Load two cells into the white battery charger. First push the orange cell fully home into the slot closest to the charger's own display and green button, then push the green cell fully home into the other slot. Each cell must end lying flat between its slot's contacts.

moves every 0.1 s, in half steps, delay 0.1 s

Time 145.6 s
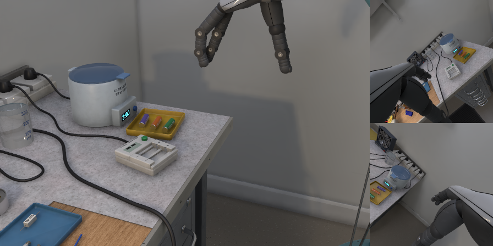C527 R528537513500600500407500538096t515488623i521606624m504606625e589514561 L521551396500600500593500462096t515512623i521394624m504394625e579549344

hold
Lm500502500
Li498500500m500519499
Li496500500m500544485
Li495500500m501556462
Lm502542456
Li498500500m502519468
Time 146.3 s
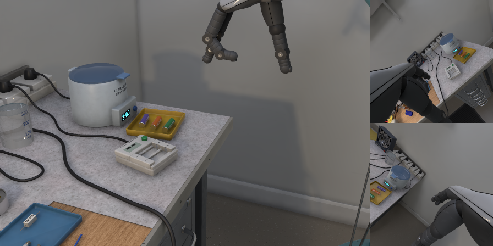C527 R528537513500600500407500538096t515488623i521606624m504606625e589514561 L521551396500600500593500462074t515512623i517395624m505452592e579549344

hold
Lm500502493
Lm500500495
Lm500500496
Le491512505
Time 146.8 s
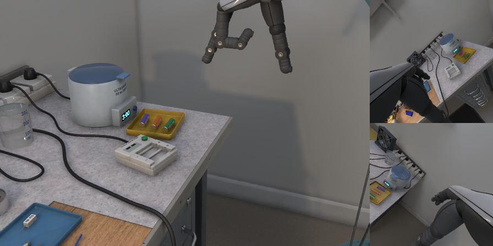C527 R528537513500600500407500538096t515488623i521606624m504606625e589514561 L521551396500600500593500462072t515512623i516395624m506456575e579549344

Le484520510
Le481522513
Le483520512
Le483520512
Le480522515
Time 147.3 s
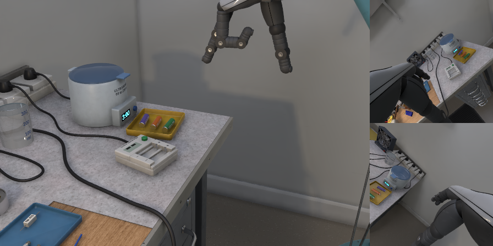C527 R528537513500600500407500538096t515488623i521606624m504606625e589514561 L521551396500600500593500462072t515512623i516395624m506456574e574554347

hold
hold
hold
L500522500500512500500t500496501i499504501
L499544503501524502500t500490501i499509501
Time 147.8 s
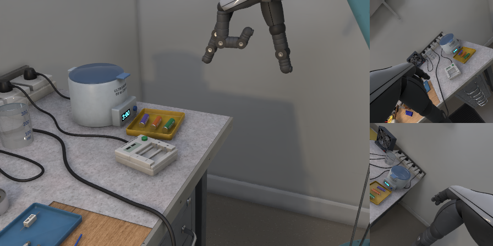C527 R528537513500600500407500538096t515488623i521606624m504606625e589514561 L521554396500600500590500457068t515510624i515397625m506456574e573558349

L493564511501532502500t500489501i500511501e521558512
L487576524499536503500t500487500i500513500e520554514
L477580544499538503500t500488500i500512500
L465576565501538502500t500494501i500506501
L457564578501538502500t500480499i501519499m500500498
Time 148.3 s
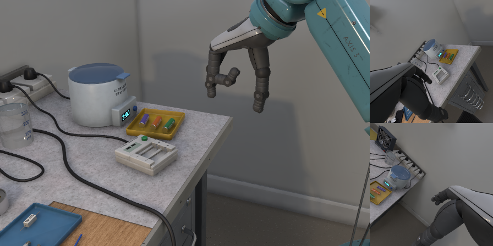C527 R528537513500600500407500538096t515488623i521606624m504606625e589514561 L517572405498600500574501432044t515494624i515414625m506456574e576570353

L452550588499538504500t500497500i500503500m500499500
L450540593501538504500t501486499i501513499m500500498e439480525
L448532594501538504500t500506500i500492500m500500501e426504551
L446526597501538504500e420522576
L445520599501540504500i499492500
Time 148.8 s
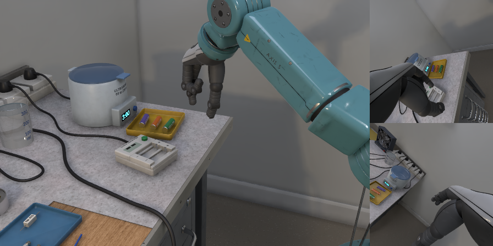C527 R528537513500600500407500538096t515488623i521606624m504606625e589514561 L504583429496600500546502411035t515487625i516419625m506456574e560568363

L445518599501540504500
L445520599501538502500
L445524599501538502500
L448528596501538504500
L451534591501538504500
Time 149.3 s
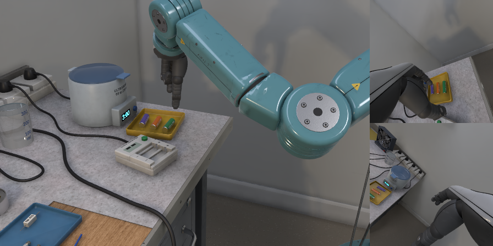C527 R528537513500600500407500538096t515488623i521606624m504606625e589514561 L490589455496600502511503401039t515490624i515416625m506456574e543570390

L455540583499538504500
L463546565499538504500
L474546543501534504500
L486540522501526504500
L496530508501518502500
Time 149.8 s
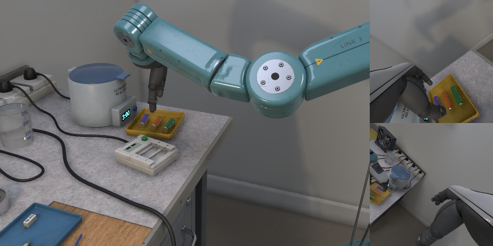C527 R528537513500600500407500538096t515488623i521606624m504606625e589514561 L482600471494600504480503402039t515490624i515416625m506456574e537566411

L500516500501510502500
L499504498
hold
hold
L499508498
L499518498
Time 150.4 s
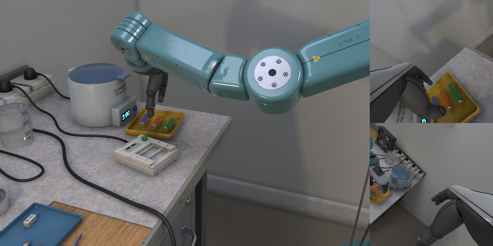C527 R528537513500600500407500538096t515488623i521606624m504606625e589514561 L482603471494600505475503403039t515490624i515416625m506456574e537566412

L499528498
L499534498
L499532498
L500524500
L500516500
